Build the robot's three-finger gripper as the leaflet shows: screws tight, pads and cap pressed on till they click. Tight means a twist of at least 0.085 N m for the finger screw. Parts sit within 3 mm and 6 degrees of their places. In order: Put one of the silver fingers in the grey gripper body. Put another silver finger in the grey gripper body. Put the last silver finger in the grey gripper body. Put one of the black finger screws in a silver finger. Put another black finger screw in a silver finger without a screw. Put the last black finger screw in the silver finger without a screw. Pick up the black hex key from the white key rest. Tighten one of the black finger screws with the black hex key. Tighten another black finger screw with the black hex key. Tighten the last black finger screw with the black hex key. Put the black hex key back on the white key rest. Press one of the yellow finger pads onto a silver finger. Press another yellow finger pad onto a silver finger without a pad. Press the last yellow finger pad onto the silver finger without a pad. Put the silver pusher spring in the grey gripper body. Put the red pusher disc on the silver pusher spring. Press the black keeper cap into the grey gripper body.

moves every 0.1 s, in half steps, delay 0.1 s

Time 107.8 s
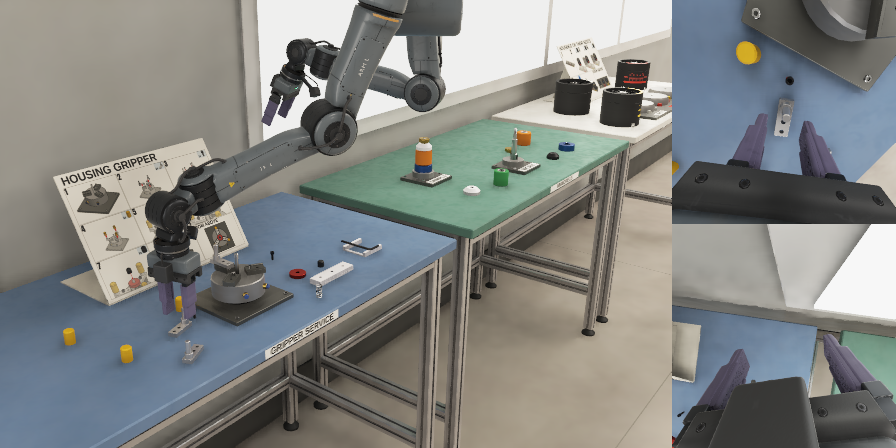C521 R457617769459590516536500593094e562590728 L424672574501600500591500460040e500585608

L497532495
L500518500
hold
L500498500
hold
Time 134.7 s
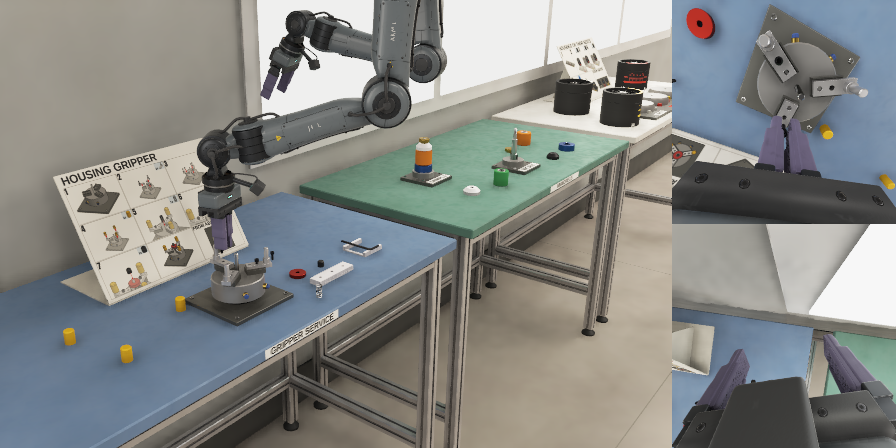C521 R457599769459590516536500593094e562571728 L442653613500600499458499409009e528572610

L500504500
hold
hold
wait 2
L500502500502500500500
L502506500
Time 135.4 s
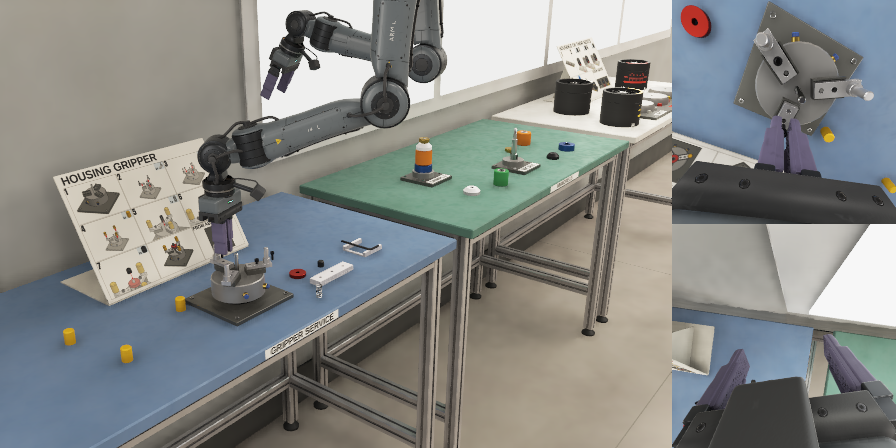C521 R457599769459590516536500593094e562571728 L442655613500600499458499409009e528572610

L500510500
L500512500
L500510500
L500510500
L500512500
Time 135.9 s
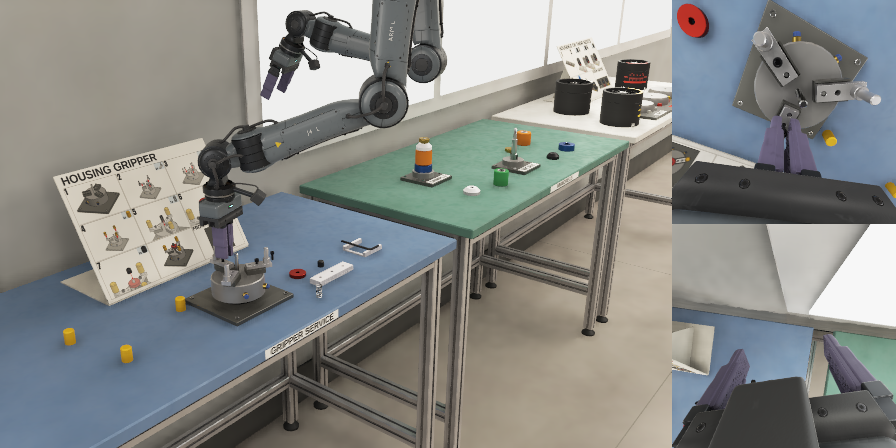C521 R457599769459590516536500593094e562571728 L442657613500600500458500409009e527572610

L500510500
L500506500
hold
hold
hold
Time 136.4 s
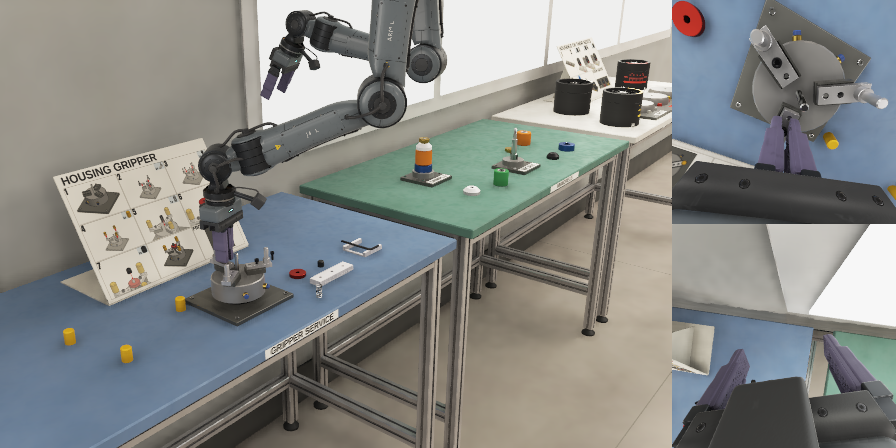C521 R457599769459590516536500593094e562571728 L442659613500600500458500409009e526572610

L500498500500500500514
L500498500500500500510
hold
hold
hold
hold
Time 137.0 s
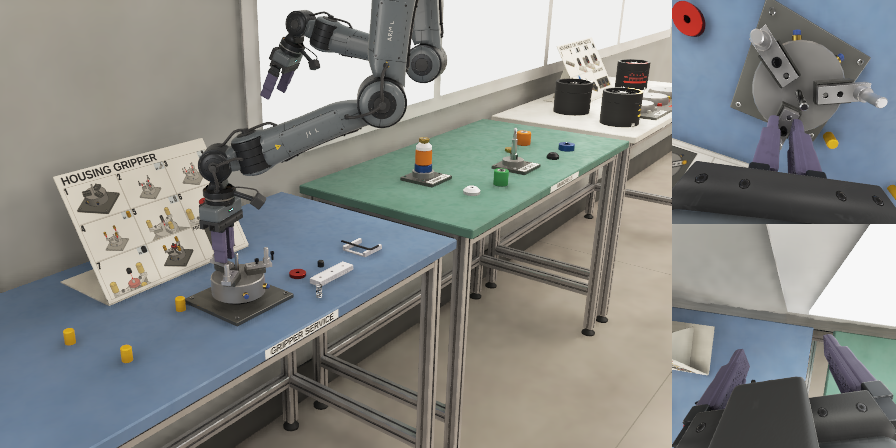C521 R457599769459590516536500593094e562571728 L442659613500600500458500409019e526572610

L500490502
L500470502
L506456515500502500500
L515450537500508500500
L525470560500514500511
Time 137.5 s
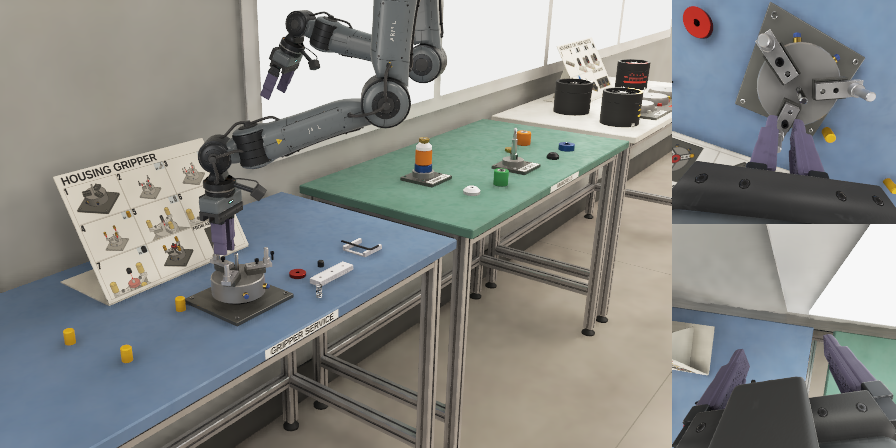C521 R457599769459590516536500593094e562571728 L442655613500600500458500409019e529572610

L531506575500518500500
L537532582500522500500
L535542584500522500500
L535546582500522500500
L533548583502522500500
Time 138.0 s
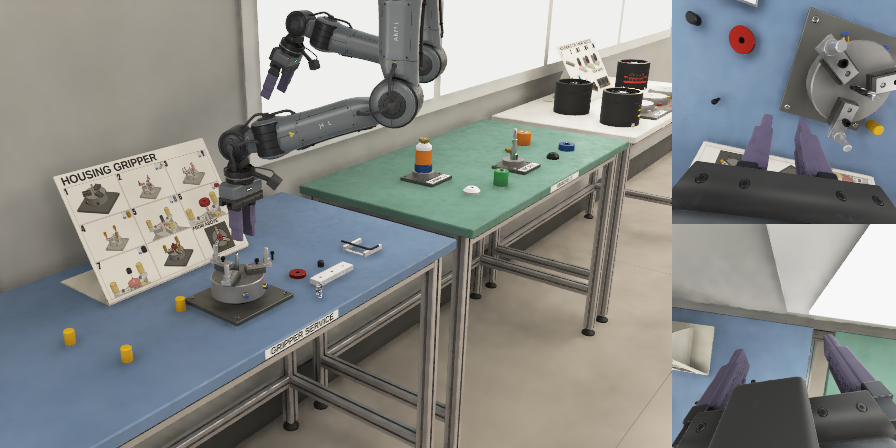C521 R457599769459590516536500593094e562571728 L451655634500600500443500418030e534572610

L534550580502522500500
L532550581500522500500
L530550571500520500500
L522546556502516500500
L515540537502510500500
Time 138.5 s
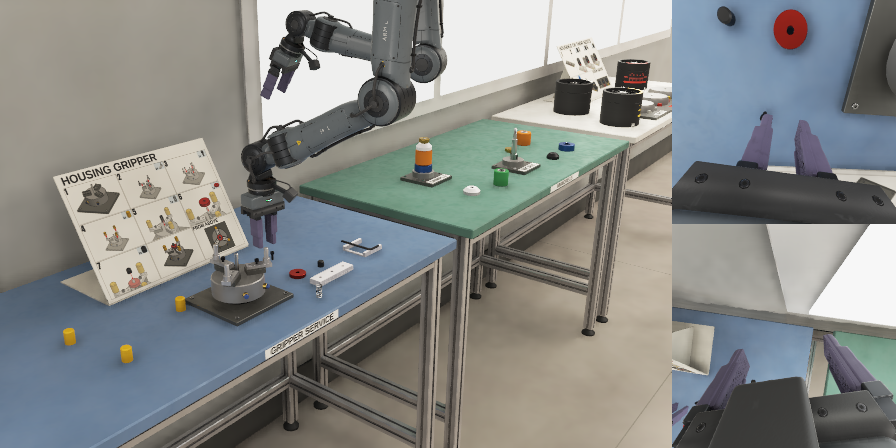C521 R457599769459590516536500593094e562571728 L460669656500600500427500432030e529572614

L509532520
L504520507
L502508501
hold
hold
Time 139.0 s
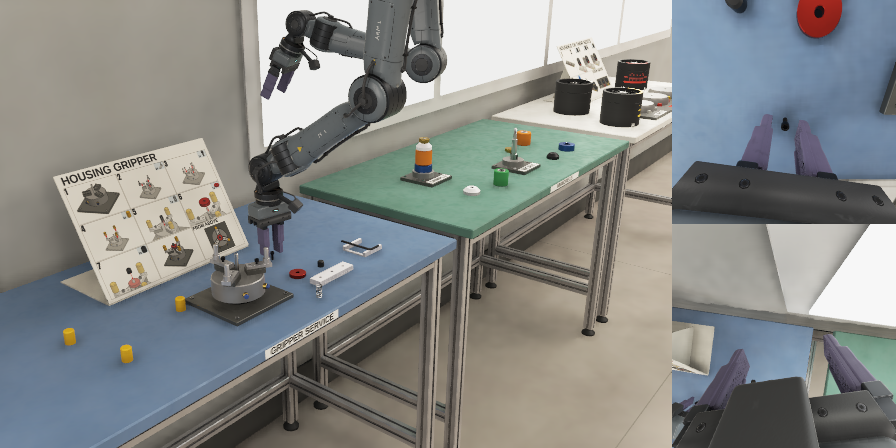C521 R457599769459590516536500593094e562571728 L463676661500600500424500435030e525571619

L500502498
L500502498498502500471
L500500498
hold
hold
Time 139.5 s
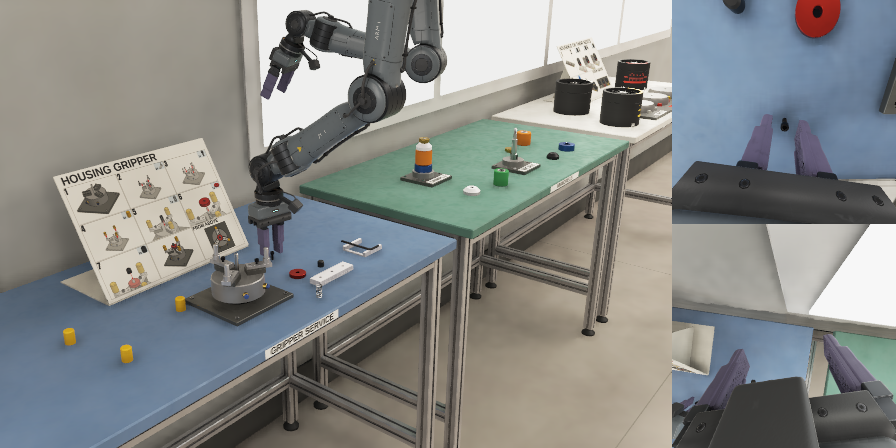C521 R457599769459590516536500593094e562571728 L462677661500600500423500436030e524571618

hold
hold
hold
hold
L500498498
L497484488500502502500
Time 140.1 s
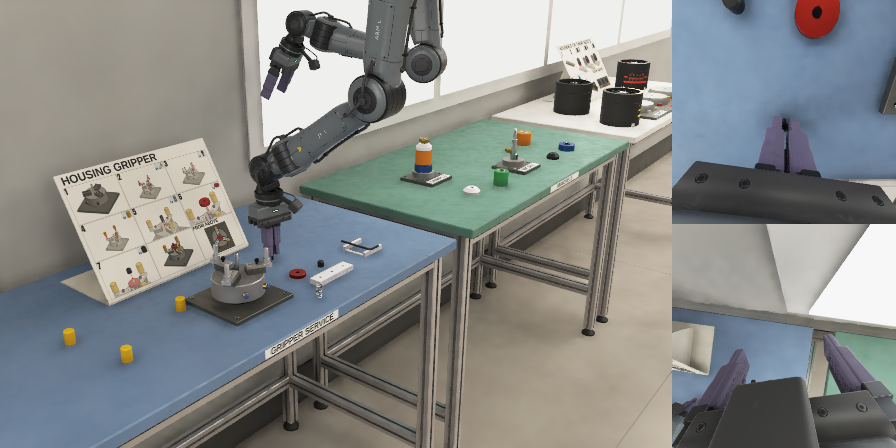C521 R457599769459590516536500593094e562571728 L462677661500600500423500436008e524571618

L494468475500506500500
L492458452500512500500
L484452436500518500500
L483450422500524498500
L481450416500526500500
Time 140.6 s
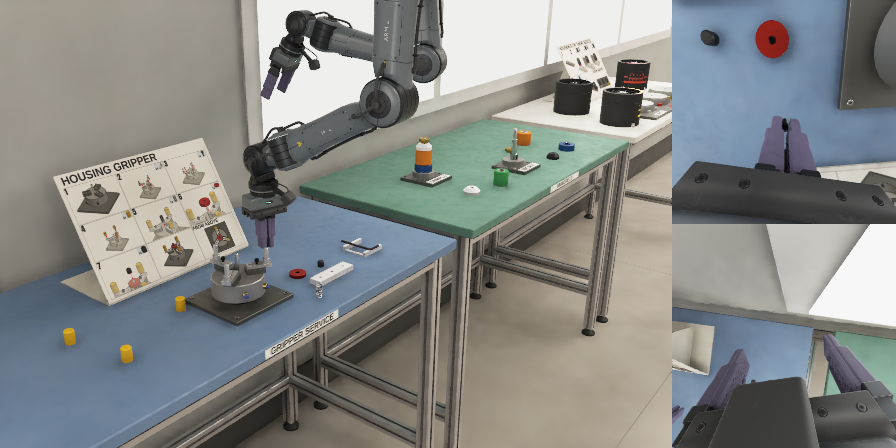C521 R457599769459590516536500593094e561571728 L460666649499600500417499445008e530572610

L481450414500524500500
L481450414500524498500
L479450415500524498500
L480452412500524500500
L480458410500524500500
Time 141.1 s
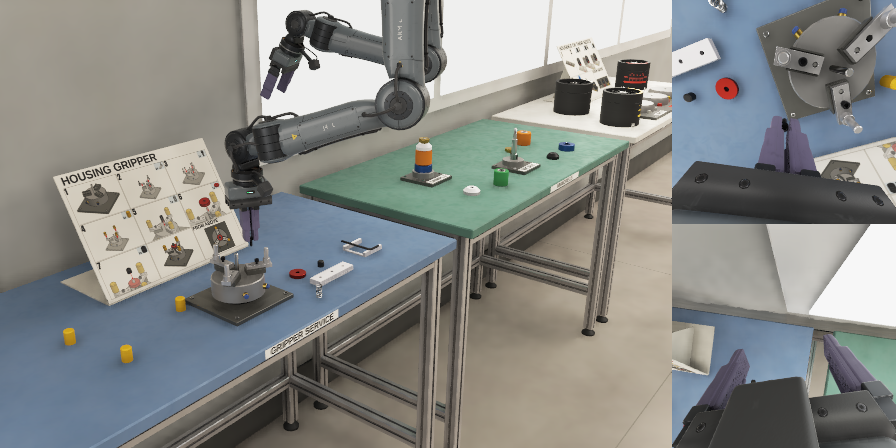C521 R457599769459590516536500593094e561571728 L454652625500600500406500466008e536572602

L480466410500524500500
L478478409500524500500e487502507
L480494410500524500500e479502497
L483520430498518500500e476500477
L488540451498510500500e477496464
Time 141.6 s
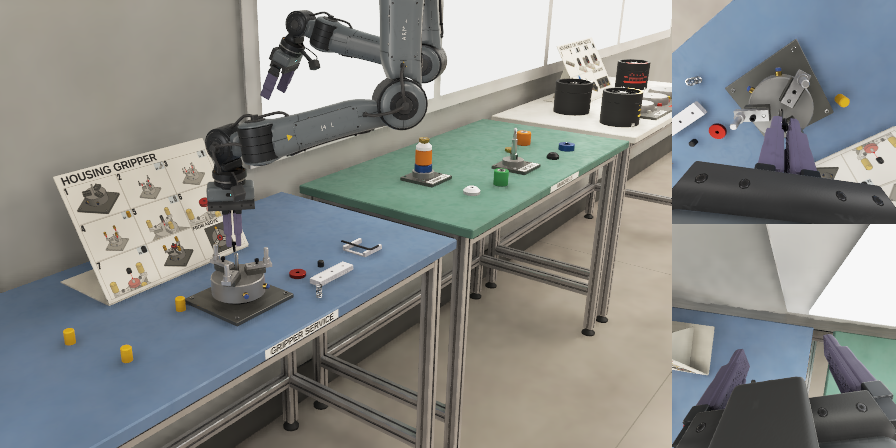C521 R457599769459590516536500593094e562571728 L448647601499600501401499488008e535572603

L494542477
L498530492
L500516500
hold
hold
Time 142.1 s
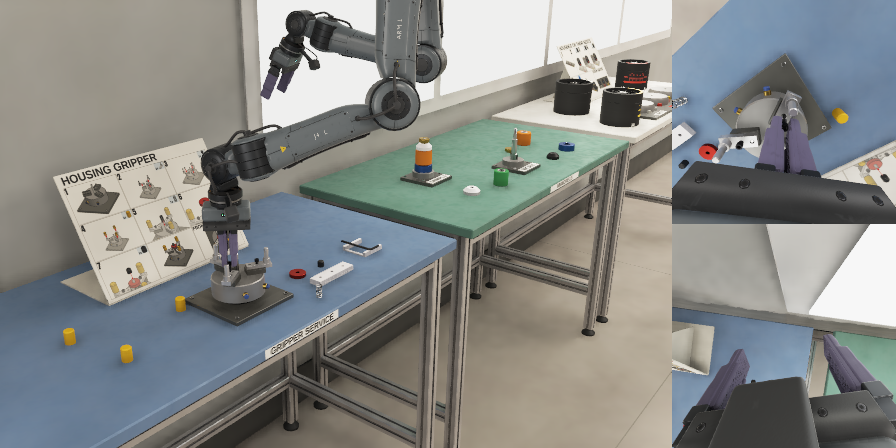C521 R457599769459590516536500593094e562571728 L447655596499600500400499491008e531571597

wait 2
L502502500500500498500
L502504500
L500508500
L500510500
L500510498
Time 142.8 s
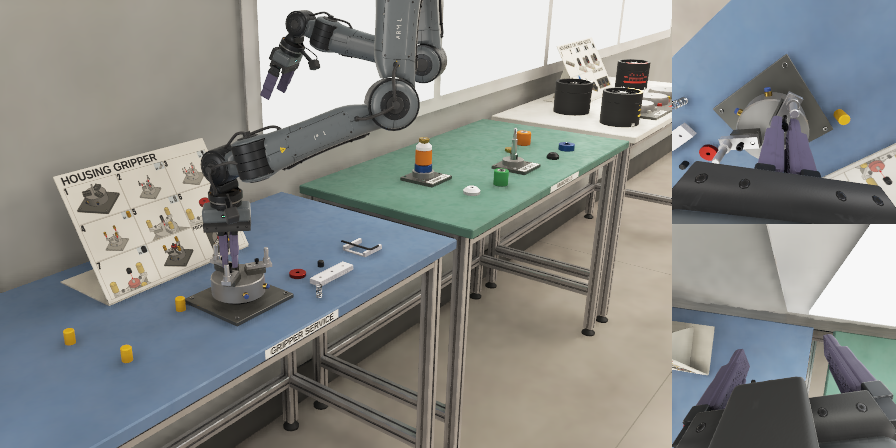C521 R457599769459590516536500593094e562571728 L447655596500600500400500491008e530571597

L500510498
L500500500
hold
hold
hold
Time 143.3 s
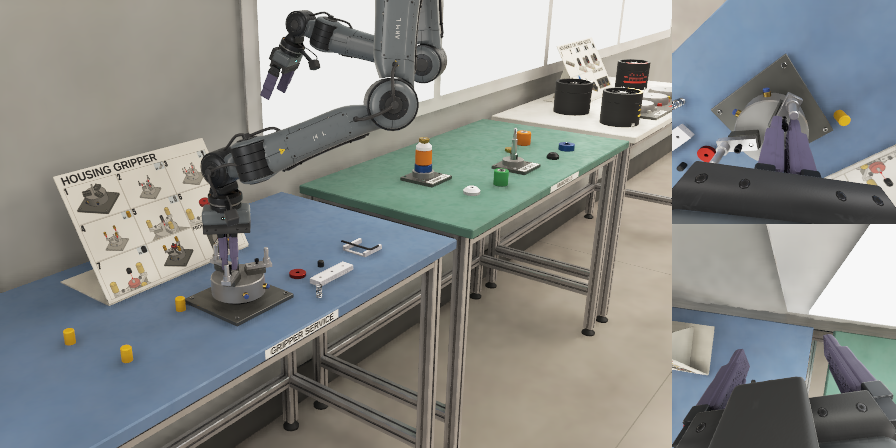C521 R457599769459590516536500593094e562571728 L447656596500600500400500491008e530571596

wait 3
L500502500
L500506500
L500508500
L500506500
L500506500
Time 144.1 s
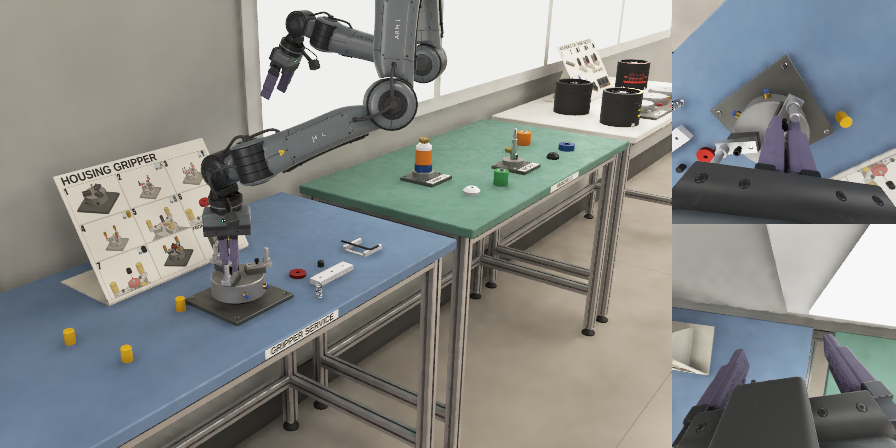C521 R457599769459590516536500593094e562571728 L447658596500600500400500491008e529571596

L500506502
L500506502
L500506500
L500506502
L500506502
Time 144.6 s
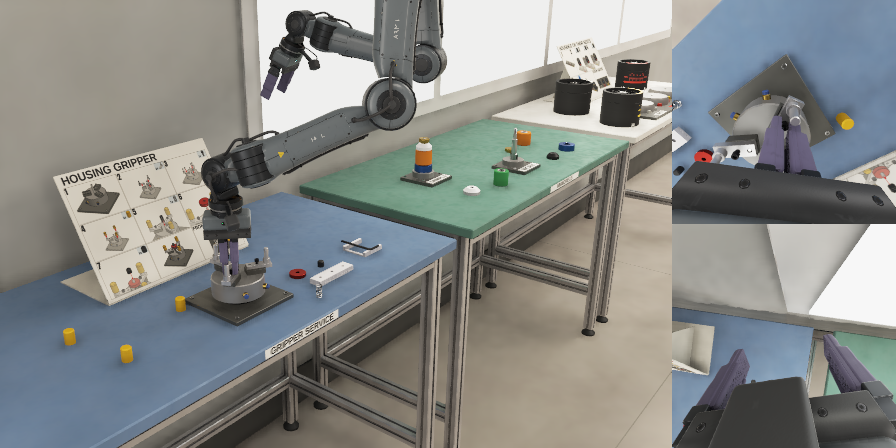C521 R457599769459590516536500593094e562571728 L447659596500600500400500491008e529571595

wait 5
L502506501
L502504500
L500504500
L498506500
hold
L499506502
L499504504
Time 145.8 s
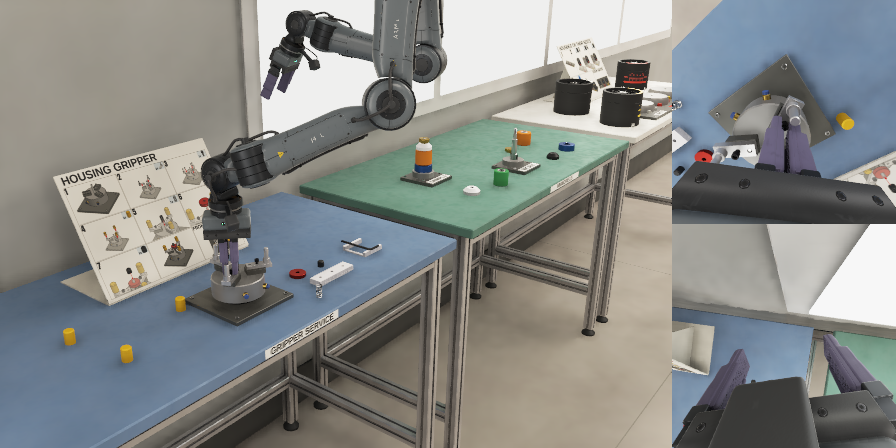C521 R457599769459590516536500593094e562571728 L447659596500600500400500491008e529571595

hold
hold
L501504506
hold
L503506505
L505506503
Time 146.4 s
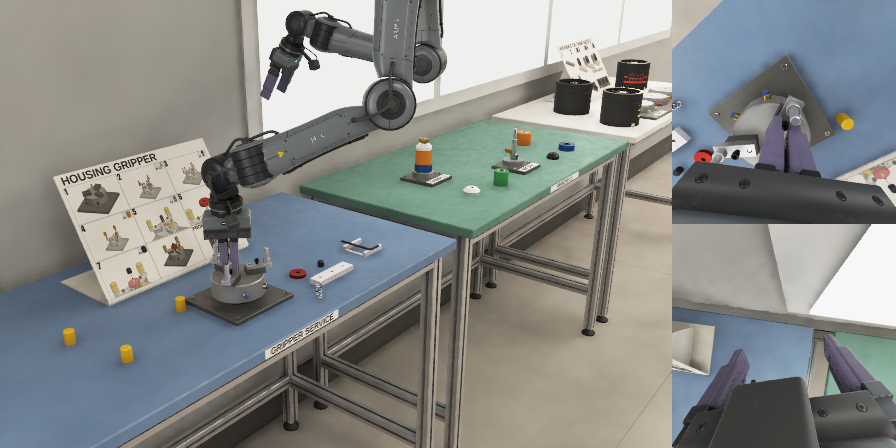C521 R457599768459590516536500593094e561571728 L447659596500600499400500491008e529571595

L505506503502500500500
hold
L506508501
L506508499
L504506499
